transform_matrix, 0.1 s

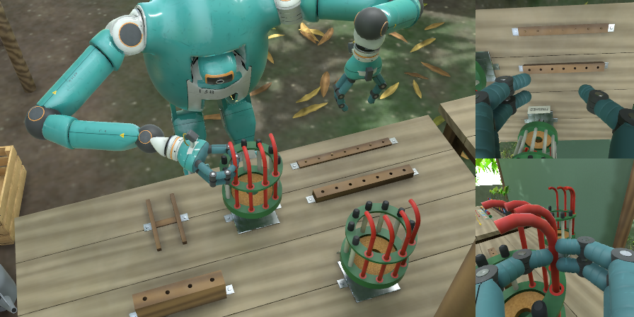R 550 -63 260, 62 78 -8, 78 -63 0, 2, tips 0 -11 129, 12 8 130, -12 9 131. L 452 286 293, 0 0 -100, 9 100 0, 56, tips 0 37 146, 12 -36 146, -12 -36 147. Base. Camera 1363 -259 1273, -63 16 -76, 28 96 -4
right matrix: 0.049 0.779 0.625 0.550 0.065 -0.627 0.776 -0.063 0.997 0.002 -0.081 0.260; gripper: 0.002; thumb: 0.000 -0.011 0.129; index: 0.012 0.008 0.130; middle: -0.012 0.009 0.131
left matrix: -0.996 0.086 0.004 0.452 0.086 0.996 -0.001 0.286 -0.004 -0.001 -1.000 0.293; gripper: 0.056; thumb: 0.000 0.037 0.146; index: 0.012 -0.036 0.146; middle: -0.012 -0.036 0.147
base: 0.000 0.000 0.000

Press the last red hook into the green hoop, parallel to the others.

right matrix: 0.071 0.779 0.623 0.550 0.079 -0.627 0.775 -0.063 0.994 -0.006 -0.107 0.244; gripper: 0.000; thumb: 0.000 0.009 0.114; index: 0.012 -0.009 0.119; middle: -0.012 -0.010 0.116
left matrix: -0.996 0.087 0.003 0.453 0.087 0.996 -0.001 0.286 -0.003 -0.001 -1.000 0.292; thumb: 0.000 0.038 0.146; middle: -0.012 -0.036 0.146
